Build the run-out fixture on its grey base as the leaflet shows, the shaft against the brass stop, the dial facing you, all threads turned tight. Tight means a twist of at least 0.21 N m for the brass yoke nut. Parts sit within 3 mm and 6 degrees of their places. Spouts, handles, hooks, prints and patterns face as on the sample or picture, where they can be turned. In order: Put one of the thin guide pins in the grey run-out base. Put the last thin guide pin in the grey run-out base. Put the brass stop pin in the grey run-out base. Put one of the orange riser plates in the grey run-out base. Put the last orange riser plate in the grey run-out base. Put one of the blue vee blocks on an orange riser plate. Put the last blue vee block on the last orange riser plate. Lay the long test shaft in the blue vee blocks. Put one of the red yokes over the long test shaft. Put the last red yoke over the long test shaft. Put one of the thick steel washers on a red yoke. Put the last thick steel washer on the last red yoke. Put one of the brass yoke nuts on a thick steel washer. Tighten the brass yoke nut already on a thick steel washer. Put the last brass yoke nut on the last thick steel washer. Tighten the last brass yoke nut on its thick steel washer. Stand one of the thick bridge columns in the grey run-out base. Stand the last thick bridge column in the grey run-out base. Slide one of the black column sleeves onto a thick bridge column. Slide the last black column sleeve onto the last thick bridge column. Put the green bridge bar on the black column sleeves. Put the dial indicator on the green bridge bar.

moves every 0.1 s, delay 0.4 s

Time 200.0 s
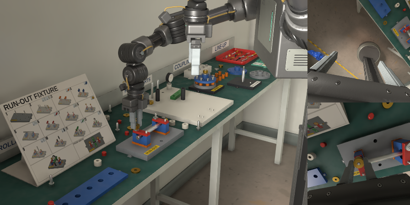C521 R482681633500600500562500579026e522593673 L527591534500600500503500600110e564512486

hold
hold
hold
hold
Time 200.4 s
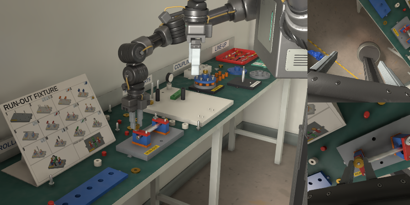C521 R482681633500600500571500571025e522593673 L527591534500600500503500600110e565512486

R500500500500502500515
hold
hold
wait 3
R500497500
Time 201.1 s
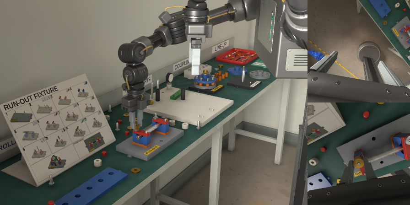C521 R482681633500600500572500570039e522594673 L527591534500600500503500600110e564512486

R500492500e497491503
R500483504e495483510
R502474509e493474518
R503472520500496500504e492470527
R505478534500488500500e495467540
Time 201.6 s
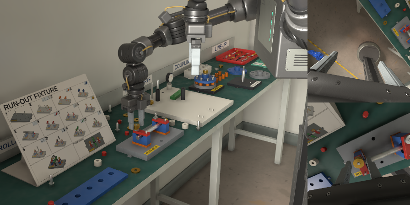C521 R482681633500600500572500569040e522592673 L527591534500600500503500600110e565512486

R506486546500483499500e498467545
R507494551500481499500e502473546
R507500552500481499500e505482544
R507505552500480499500
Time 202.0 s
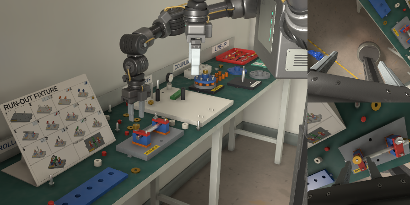C521 R483671638499600500569500572042e519581684 L527591534500600500503500600110e565512486

R507506551500480500500
R507507552500481500500
R506506551500481500500
R506507551500481500500
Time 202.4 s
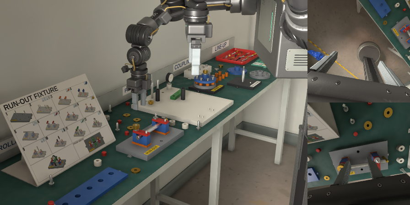C521 R486669658500600500548500588044e521573702 L527591534500600500503500600110e564512486

R507507551500481500500
R507507550500481500500
R507506551500481500500
R506506550500481500500
